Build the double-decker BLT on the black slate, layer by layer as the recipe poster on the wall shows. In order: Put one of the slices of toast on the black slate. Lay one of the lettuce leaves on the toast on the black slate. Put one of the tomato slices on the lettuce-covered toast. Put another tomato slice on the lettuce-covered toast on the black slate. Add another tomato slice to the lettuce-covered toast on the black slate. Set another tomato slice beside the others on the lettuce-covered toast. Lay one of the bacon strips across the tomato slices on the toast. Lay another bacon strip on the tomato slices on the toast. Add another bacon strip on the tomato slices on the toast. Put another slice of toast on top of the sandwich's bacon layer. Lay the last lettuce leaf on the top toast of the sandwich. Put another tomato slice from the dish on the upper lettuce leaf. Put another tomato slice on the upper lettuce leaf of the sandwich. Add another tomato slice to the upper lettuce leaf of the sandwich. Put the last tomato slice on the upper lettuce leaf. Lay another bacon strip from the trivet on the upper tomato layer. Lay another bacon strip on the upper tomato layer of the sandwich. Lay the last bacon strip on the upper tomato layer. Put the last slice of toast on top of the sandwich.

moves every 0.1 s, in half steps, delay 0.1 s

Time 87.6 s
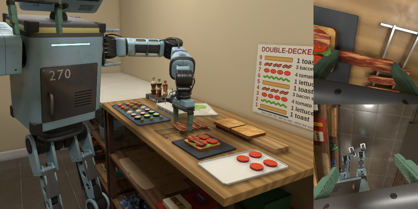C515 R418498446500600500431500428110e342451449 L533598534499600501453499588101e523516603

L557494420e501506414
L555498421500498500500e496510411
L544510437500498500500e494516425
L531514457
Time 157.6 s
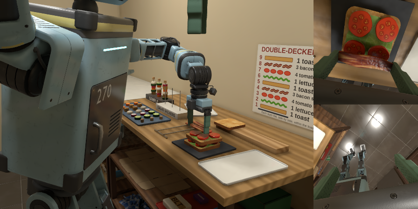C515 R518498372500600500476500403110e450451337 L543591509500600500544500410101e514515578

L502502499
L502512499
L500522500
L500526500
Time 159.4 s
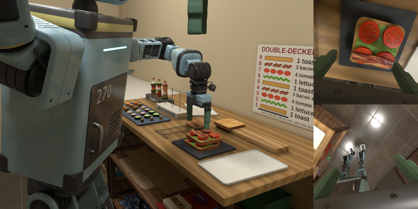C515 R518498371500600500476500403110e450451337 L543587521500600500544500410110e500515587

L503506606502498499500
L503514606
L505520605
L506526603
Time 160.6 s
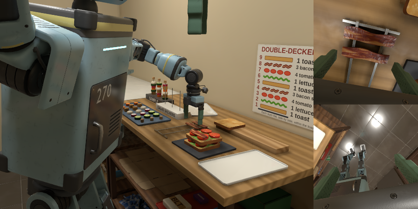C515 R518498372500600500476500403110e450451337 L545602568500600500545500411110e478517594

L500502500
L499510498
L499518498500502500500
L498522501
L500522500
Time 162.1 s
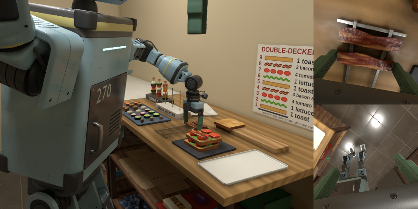C515 R518498372500600500476500403110e450451337 L545609568500600500544500410104e482517594

hold
hold
hold
L499476498
L502450491
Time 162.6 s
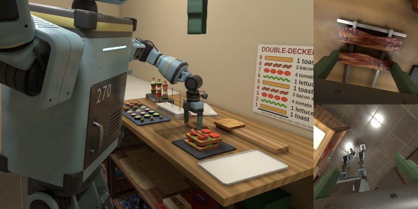C515 R518498372500600500476500403110e450451337 L545609568500600500544500410101e481517594

L504436465
L505434440
L507444420
L508456410
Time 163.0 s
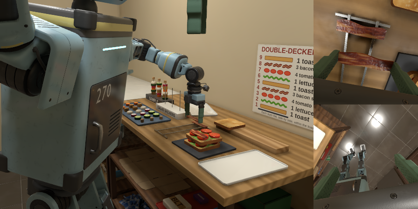C515 R518498372500600500476500403110e450451337 L546595559500600500545500410101e482516594

L508466403
L510474401
L510480401
L510486401e578492466
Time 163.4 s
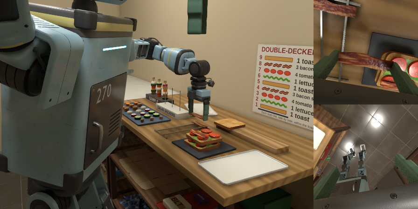C515 R518498372500600500476500403110e451451337 L547588540500600500545500411101e492515591

L508496402e582488459
L509506405
L506520429500502500500
L504528457
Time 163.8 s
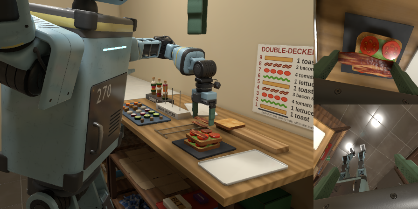C515 R518498371500600500476500403110e450451337 L550588516500600500544500410101e512514580

L501520483
L501508496
hold
hold
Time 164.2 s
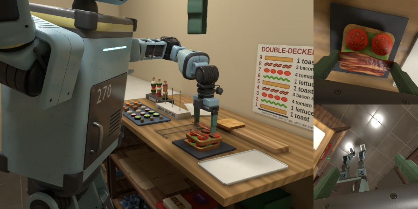C515 R518498372500600500476500403110e450451337 L550591512500600500544500410101e515514578

L501510502
L501520502498500501500
L500526500
L500524500
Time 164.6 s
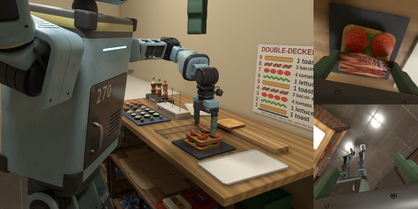C515 R518498372500600500476500403110e451451337 L550594513500600500544500410101e515516578

L500516500
L502508499500500500509
L500504500
hold
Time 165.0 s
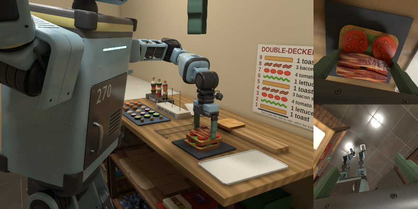C515 R518498372500600500476500403110e450451337 L550597513500600500544500410110e515516577

hold
hold
hold
L501474504
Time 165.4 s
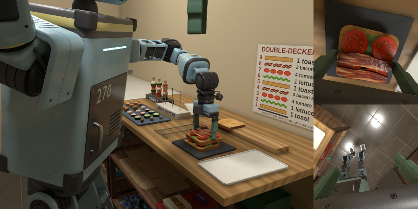C515 R518498372500600500476500403110e450451337 L550597513500600500544500410110e515516577

L502448512
L503446545
L504460582
L506478603500498500500
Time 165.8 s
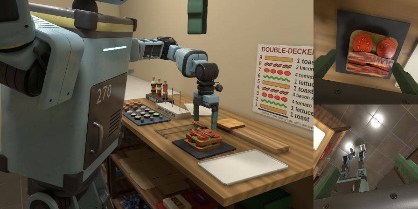C515 R518498371500600500476500403110e451451337 L551587522500600500544500410110e506514584

L507496606
L507508606
L507514606
L507518606
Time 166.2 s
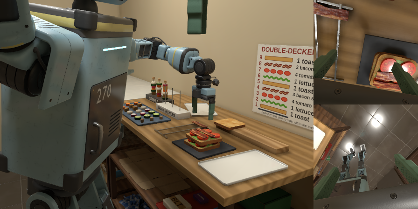C515 R518498372500600500476500403110e451451337 L552588546500600499545500410110e491515591

L506526605502498499500
L507536600
L506546590
L505550563
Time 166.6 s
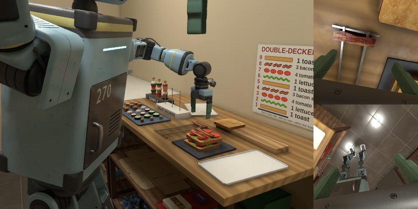C515 R518498372500600500476500403110e450451337 L554595568500600500545500411110e485516593

L502546535
L502528514
hold
hold
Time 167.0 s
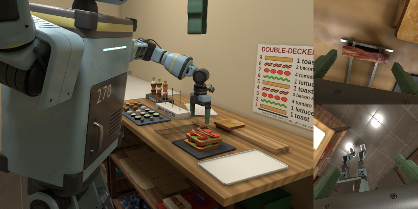C515 R518498372500600500476500403110e450451337 L554602573500600500545500411110e486516593

hold
L499510498
L499520498
L499522498
L500520500
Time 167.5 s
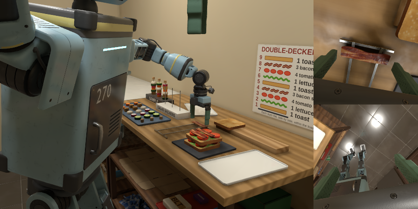C515 R518498372500600500476500403110e450451337 L554604572500600500545500411110e486516592

L500520500499500498500
L500516500
L500510500
L500506500
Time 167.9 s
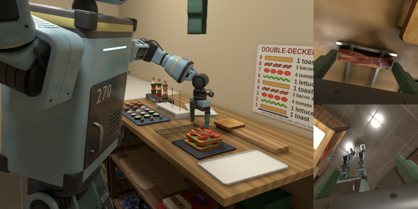C515 R518498372500600500476500403110e450451337 L554608572501600500545500411110e488517592

hold
hold
L500500500500500500490
hold
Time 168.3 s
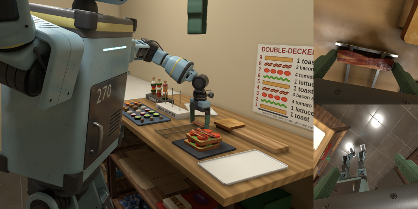C515 R518498372500600500476500403110e450451337 L554609572501600500545500411110e488517592

hold
hold
hold
hold
L501474498
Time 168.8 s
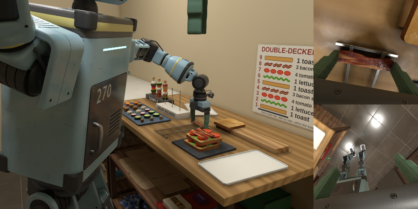C515 R518498372500600500476500403110e451451337 L554609572500600500545500411101e488517592

L501448489
L500434465
L502436439
L507444419
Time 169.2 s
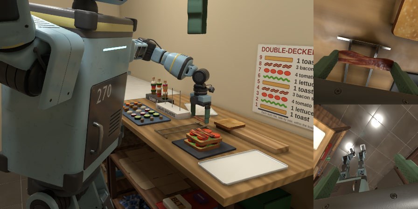C515 R518498372500600500476500403110e450451337 L554598567501600500545500411101e486516593

L506458408501502502500
L506466402
L507472400
L505480400
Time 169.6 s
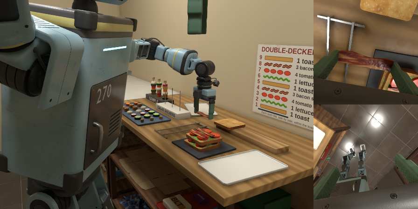C515 R518498372500600500476500403110e451451337 L555589547500600500545500411101e495516589

L505486398e564496470
L507496398e570496462
L507506406500502500500e569500458
L503522428
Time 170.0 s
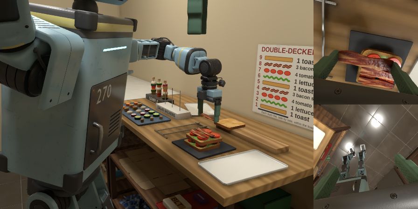C515 R518497372500600500476500403110e450451337 L557586524500600501544500410101e510515581

L501530456
L501520481
hold
hold
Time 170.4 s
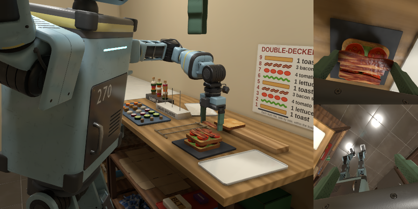C515 R518498372500600500476500403110e450451337 L557591516500600501544501410101e515517578

hold
L502510501498500501500
L504522501
L504526501
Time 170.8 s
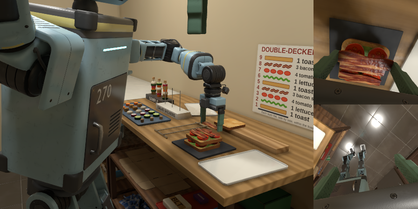C515 R518498372500600500476500403110e451451337 L557593516500600500544500410101e515518578

L502524499
L500518500
L500510500500500500509
hold
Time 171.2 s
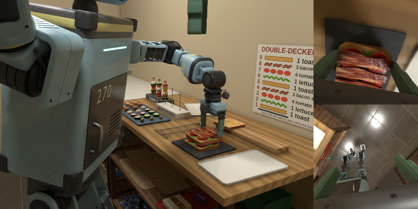C515 R518498372500600500476500403110e451451337 L558597516500600500544500410102e515519577

hold
hold
hold
hold
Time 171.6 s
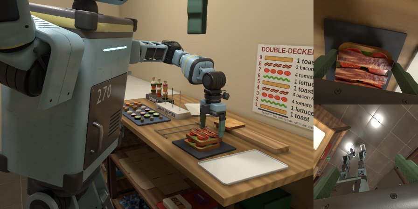C515 R518498372500600500476500403110e451451337 L558597516500600500544500410110e516519577

L501478502500504500500
L501458504504508499500
L502458508509518495500
L503468511515528493460
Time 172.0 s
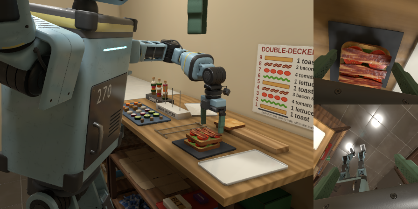C515 R518498372500600500476500403110e450451337 L558591517501600503537502407110e515517578

L508474519519532494460
L510480526519532494460
L512484532519532494460
L513486536519532494467e495488504
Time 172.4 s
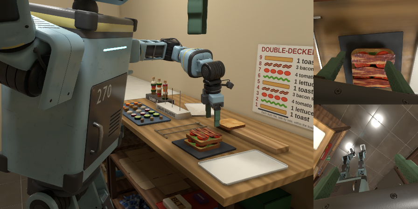C515 R518498372500600500476500403110e451451337 L560586522507599514517513402072e515516578

L513490538519532492500
L515492542519532492500
L515496543519532494500
L517498541519534494500
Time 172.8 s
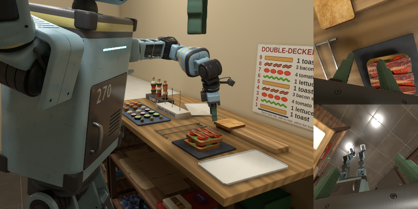C515 R518498372500600500476500403110e451451337 L563584530517595525494527404046e512514580

L517500541519532492500
L515502543519532492500
L515504542519532494500
L516506539519532494500
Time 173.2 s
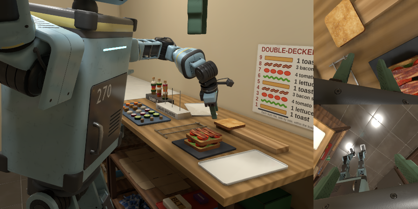C515 R518498372500600500476500403110e451451337 L566584540529590533472541413046e508515583

L516508539519532492500
L515510537519534492500
L515512535519534494500
L514514533519532492500
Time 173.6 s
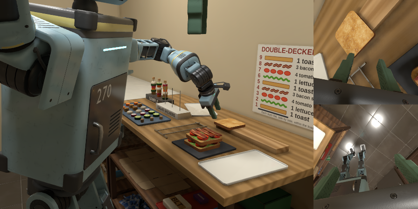C515 R518498372500600500476500403110e451451337 L570586548542583536454554429046e502516586

L513518529519532492500
L512522526519532492500
L512524517519532494500
L508524512517530495500
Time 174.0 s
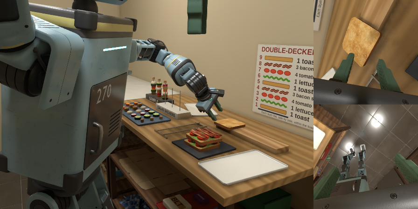C515 R518498372500600500476500403110e450451337 L573591554557574535441567454046e496518589

L504522507513526494500
L503516503511518495500
L502508499506510498500
hold
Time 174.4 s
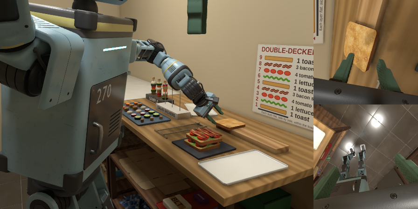C515 R518498372500600500476500403110e450451337 L574595555564570532437571469046e495519589

L500500500500500500500
hold
L501504502
L507518504
L513532509
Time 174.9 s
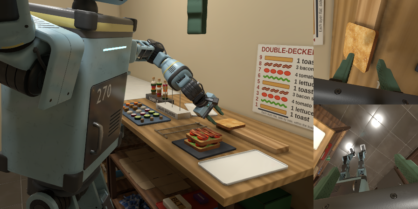C515 R518498372500600500476500403110e450451337 L574597556564570532437572469046e496519589

L518536511499500498500
L521532513e524502489
L522522512
L525510513
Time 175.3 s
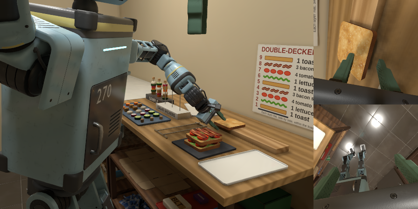C515 R518498372500600500476500403110e451451337 L578603558565569532438572469046e499520587

L522508512500498500500
L522506510502498499488
L510502505503500497500
L498496499502500493476
